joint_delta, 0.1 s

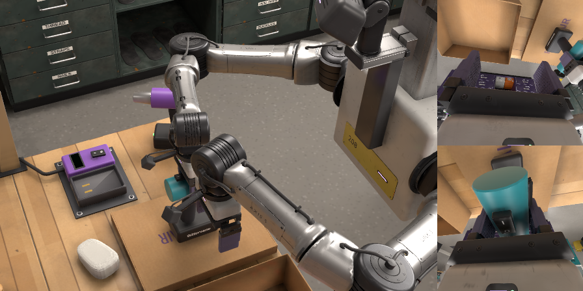R joints 83 40 -79 114 88 -98 74, 465 -148 1072, 0 0 -100, 1 -100 0, 56. L joints 106 28 -85 95 105 -101 69, 514 99 1224, 0 0 -100, 0 -100 0, 94. Torso joints 372. Base. Camera 856 824 2202, -31 -65 -69, -91 41 2

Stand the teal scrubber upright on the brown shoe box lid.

R500499499498500499499538 L500500500499500500499500 B500500500
